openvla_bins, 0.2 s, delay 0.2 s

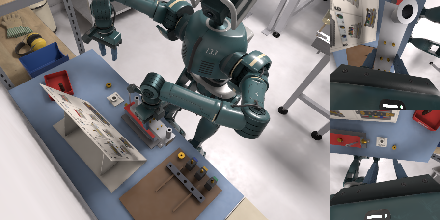R -229 -225 993, -7 56 83, -88 -43 21, 44. L -48 44 884, -6 56 83, 74 -54 41, 46. Base. Camera 984, 6 -55 -83

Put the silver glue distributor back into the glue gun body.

128 128 128 128 128 128 102 116 105 146 128 128 128 81 128 128 128
